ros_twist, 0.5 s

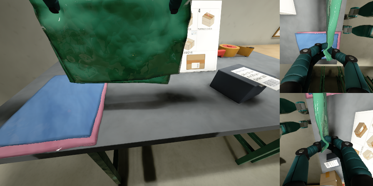R 396 -89 245, 0 0 -100, 100 -5 0, 0, tips 0 -9 144, 12 3 146, -12 3 146. L 406 89 247, 0 1 -100, -100 4 0, 0, tips 0 10 144, 12 -2 145, -12 -2 146. Base. Head -7 40. Camera 192 -10 236, 76 -9 -65, -12 -99 0

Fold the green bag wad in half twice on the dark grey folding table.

right_twist: {linear: {x: 0.000, y: 0.000, z: 0.000}, angular: {x: 0.00, y: 0.00, z: 0.00}}
right_gripper: {position: 0.000}
right_thumb: {thumb_x: 0.000, thumb_y: 0.000, thumb_z: 0.000}
right_index: {index_x: 0.000, index_y: 0.000, index_z: 0.000}
right_middle: {middle_x: 0.000, middle_y: 0.000, middle_z: 0.000}
left_twist: {linear: {x: 0.000, y: 0.000, z: 0.000}, angular: {x: 0.00, y: 0.00, z: 0.00}}
left_gripper: {position: 0.000}
left_thumb: {thumb_x: 0.000, thumb_y: 0.000, thumb_z: 0.000}
left_index: {index_x: 0.000, index_y: 0.000, index_z: 0.000}
left_middle: {middle_x: 0.000, middle_y: 0.000, middle_z: 0.000}
cmd_vel: {linear: {x: -0.017, y: -0.115}, angular: {z: 0.000}}
head: {pan: 0.00, tilt: 0.00}
